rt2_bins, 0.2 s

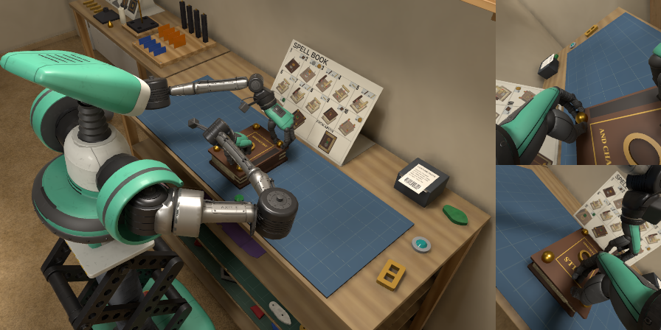R 442 -14 86, -1 1 -100, 95 30 -1, 12, tips 14 34 125, 24 61 126, 7 61 125, -10 40 66, -21 39 59. L 613 -49 87, 2 -1 -100, -30 95 -1, 15, tips 17 -32 124, 24 -63 125, 4 -60 125, -10 -43 55, -22 -42 51. Base. Camera -193 -859 1081, 46 56 -70, 77 -63 0

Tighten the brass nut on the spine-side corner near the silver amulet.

0 128 128 128 128 128 128 218 128 128 128 128 128 128 128 128 128 128 128 128 128 128 128 128 128 128 128 129 129 254 131 145 137 130 119 132 128 120 132 128 128 128 128 128 128 128 128 128
